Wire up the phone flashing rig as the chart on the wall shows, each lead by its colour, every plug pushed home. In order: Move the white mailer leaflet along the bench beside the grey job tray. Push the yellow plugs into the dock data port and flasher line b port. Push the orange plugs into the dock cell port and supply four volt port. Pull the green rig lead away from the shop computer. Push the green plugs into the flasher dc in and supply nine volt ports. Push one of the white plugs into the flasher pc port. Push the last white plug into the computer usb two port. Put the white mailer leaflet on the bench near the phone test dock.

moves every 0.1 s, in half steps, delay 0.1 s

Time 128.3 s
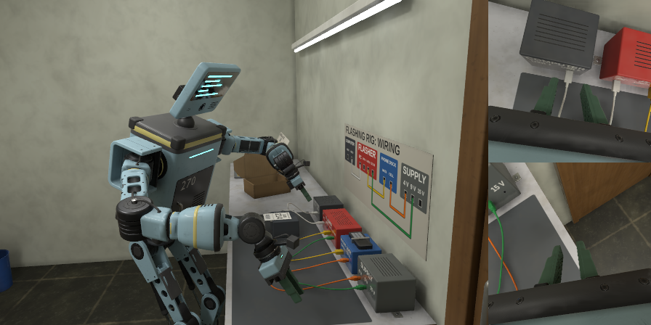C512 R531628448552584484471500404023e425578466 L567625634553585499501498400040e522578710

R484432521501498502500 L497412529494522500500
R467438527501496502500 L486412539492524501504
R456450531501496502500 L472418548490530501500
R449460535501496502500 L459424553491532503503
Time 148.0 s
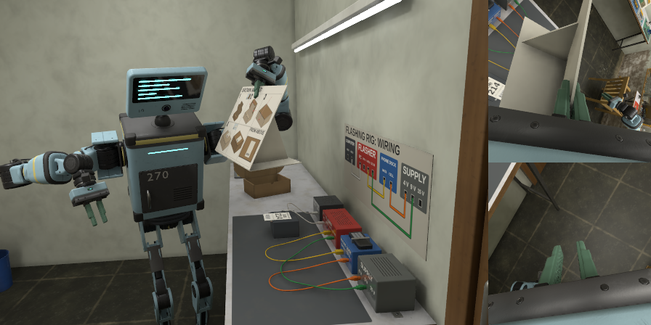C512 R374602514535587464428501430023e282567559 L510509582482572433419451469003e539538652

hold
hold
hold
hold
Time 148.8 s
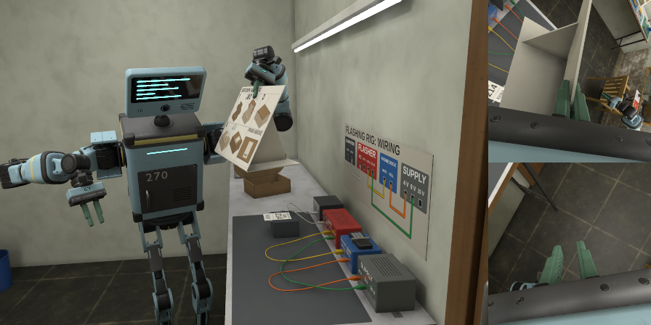C512 R373602514535587464428500431023e281567559 L510509582481572433419450470003e539538650

L523554458500506500500
L531572444501508503500
L535576442501506503500
L533580441500506500500
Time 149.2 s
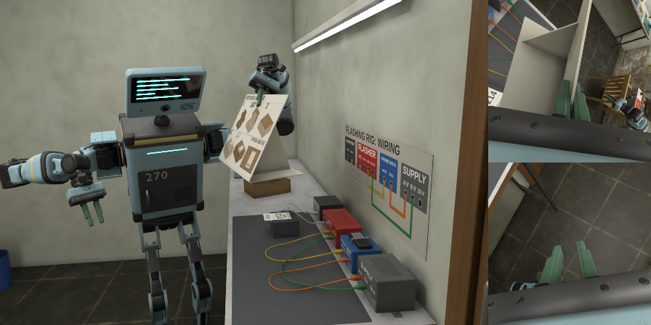C512 R373602514535587464428500431023e281567559 L515521572478572434418450473003e541546650

L533580441500508500500
L534580439502508501500
L535580437502508501500
L532578435502508501500
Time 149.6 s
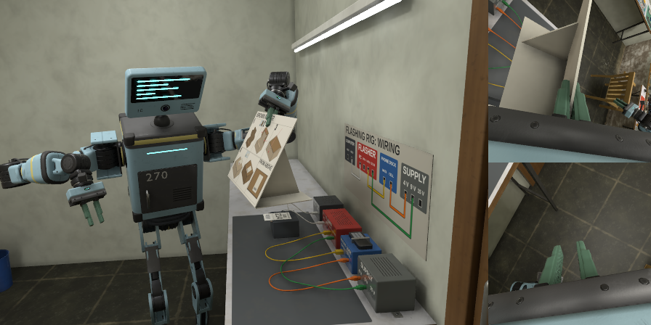C512 R373602514535587464428500431023e281567559 L522538559475572435416451478003e542555648

L533576433501508503500
L532574431499508502500
L533572429500508500500
L529568427500508500500e487514454
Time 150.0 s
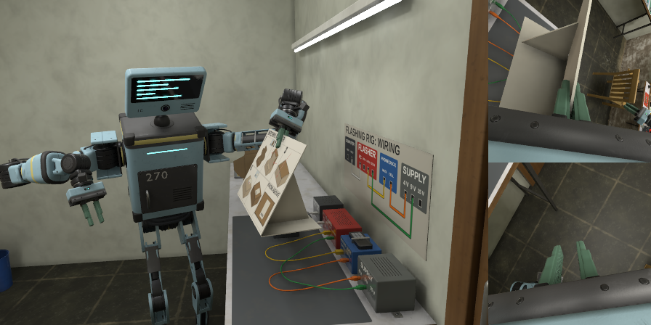C512 R373602514535587464428500431023e281567559 L529553546471571436415450483003e541560642

L529568424499508502500e483512445
L530566425499508502500
L530568425500508500500
L528566429500508500500
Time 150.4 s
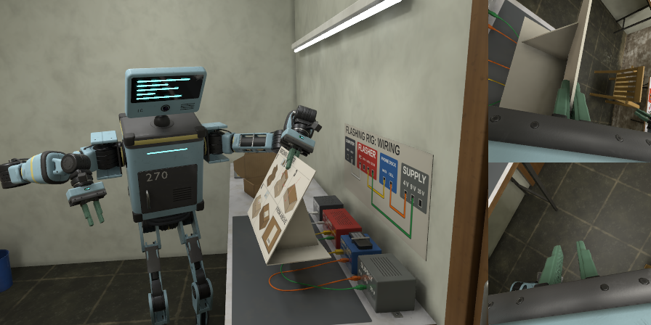C512 R373602514535587464428500431023e281567559 L536570527466571439414450489003e536564626

L524562438499506502500
L516554456499504502500
L509544475
L504538489
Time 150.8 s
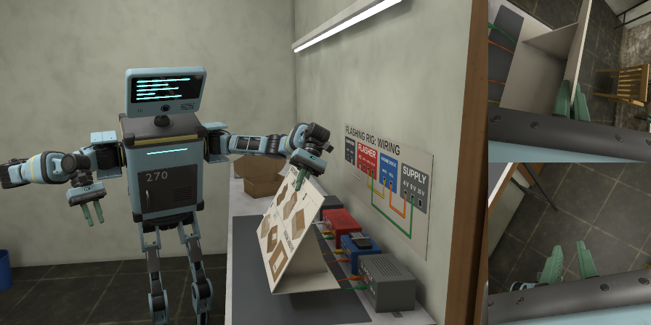C512 R373602514535587464428500431023e281567559 L541582516463571440414450493003e530565616

L502538497
L498542499
L497540501
L499522502
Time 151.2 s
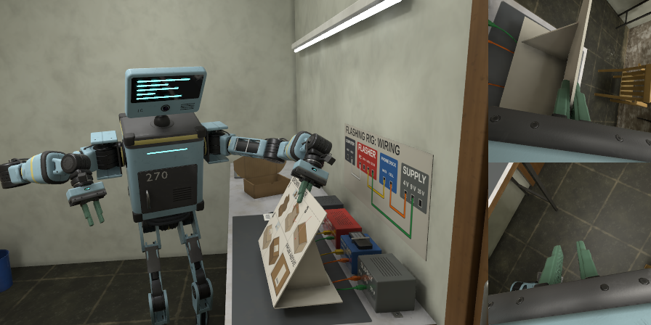C512 R373602514535587464428500431023e281567559 L541591514464571440414450493003e529569615

hold
hold
hold
L500500500
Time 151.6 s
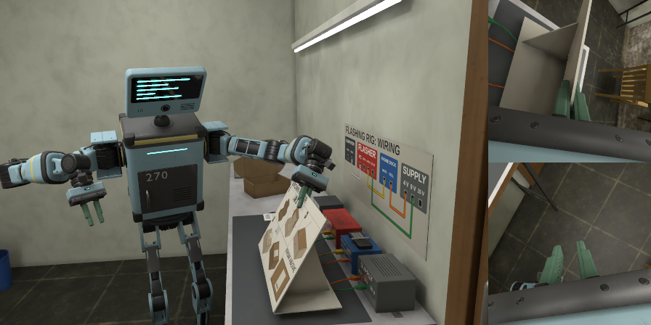C512 R373602514535587464428500431023e281567559 L541594514463571440414450493003e529571616

L500502500502500501500
L500506500
L500506500
L500508500
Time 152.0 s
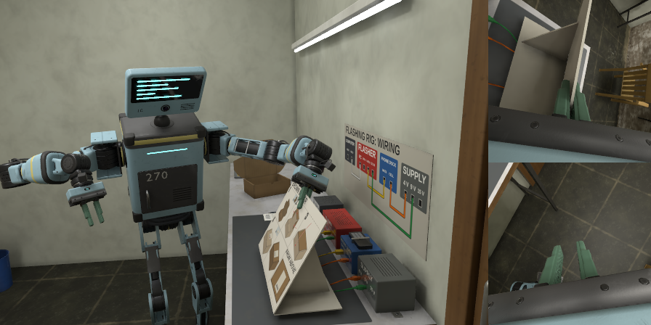C512 R373602514535587464428500431023e281567559 L541596514463572441414450493003e529571615

L500508500
L497508501
L497508501
L500508500
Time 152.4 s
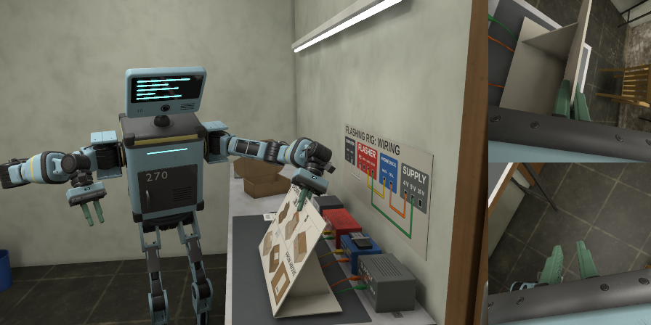C512 R373602514535587464428500431023e281567559 L541597514464572441413450493003e529572615

L500510500
L500498500
hold
hold
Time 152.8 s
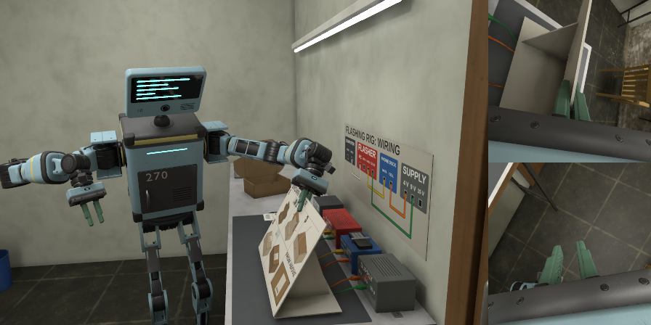C512 R373602514535587464428500431023e281567559 L541598514463572441414450493003e529572615

hold
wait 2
L499500502500500500537
hold
hold
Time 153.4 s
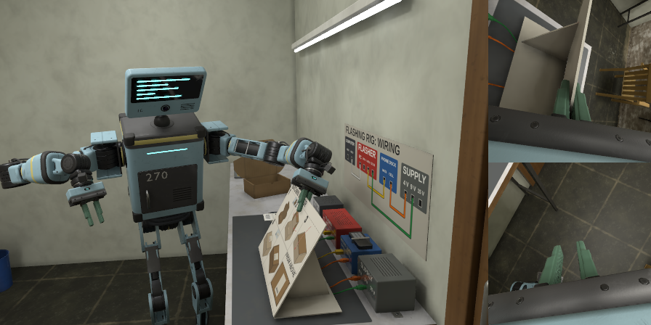C512 R373602514535587464428500431023e281567559 L541597514464572441414450493019e529572616

hold
hold
hold
L503496504
L511478518
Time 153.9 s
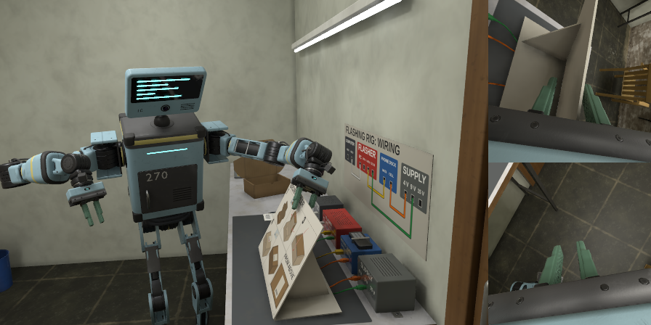C512 R373602514535587464428500431023e281567559 L541597514463572441414450493040e529572616

L522456535
L524438555
L517430567
L492434571500502500500
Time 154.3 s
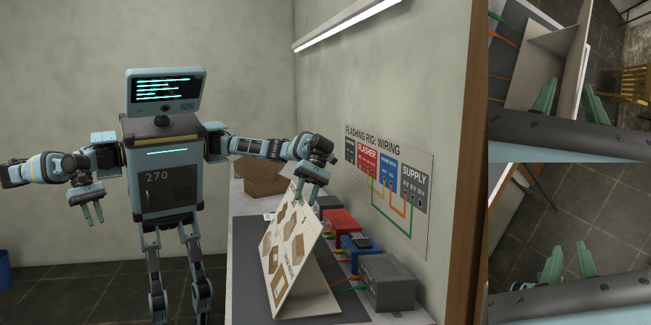C512 R373602514535587464428500431023e281567559 L545587523464572440414450493040e535569625

L463444573
L447450574
L443450573
L440450574
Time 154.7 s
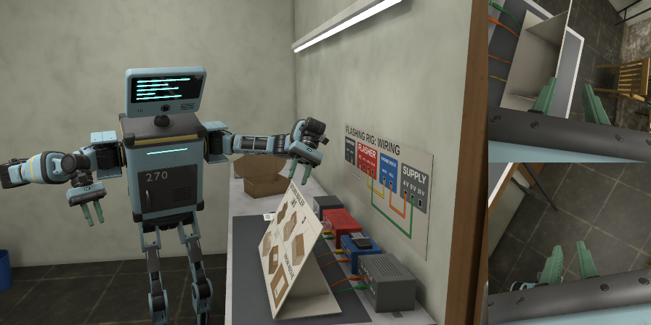C512 R373602514535587464428500431023e281567559 L538575539464572441413450493040e541568642

L441452572
L447458566
L455464555
L473478531
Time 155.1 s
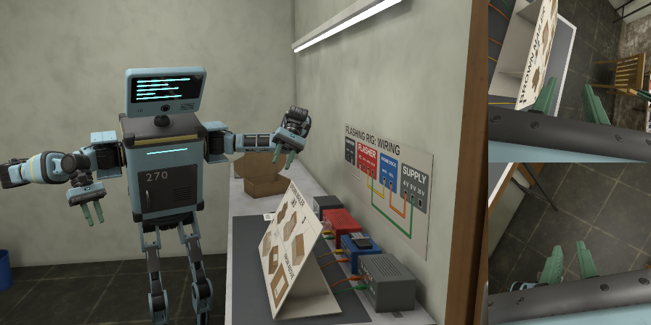C512 R373602514535587464428500431023e281567559 L526566554464572441413450493040e543565654

hold
hold
L501500498
hold
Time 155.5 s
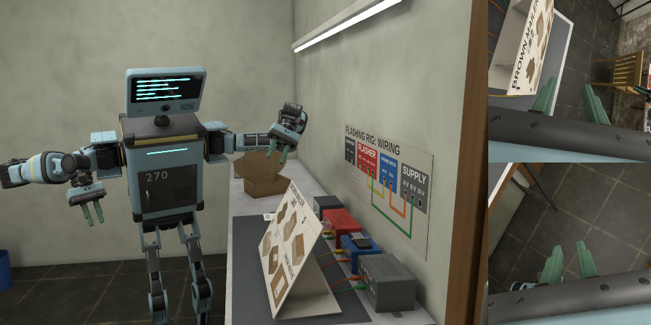C512 R373602514535587464428500431023e281567559 L524564557463572441414450493040e544565655

hold
hold
hold
hold
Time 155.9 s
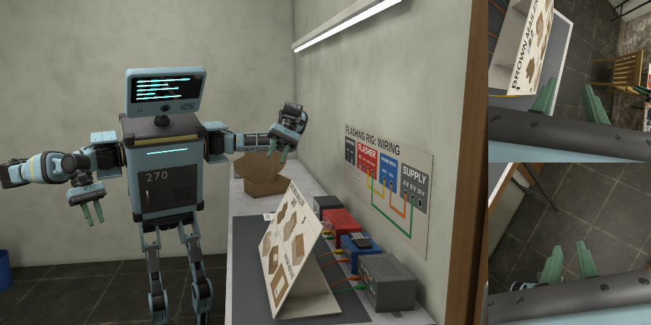C512 R373602514535587464428500431023e281567559 L524564557463572441414450493040e544565655

hold
hold
hold
hold
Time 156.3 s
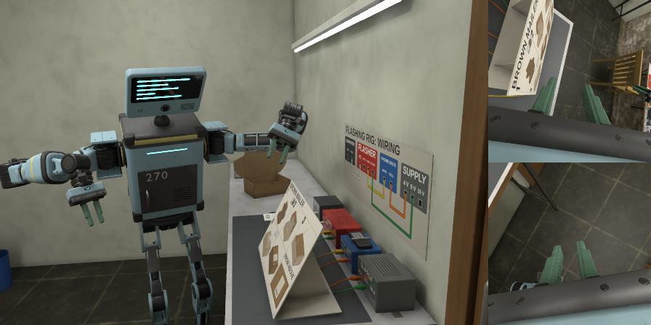C512 R373602514535587464428500431023e281567559 L524564557463572441414450493040e544565655

done
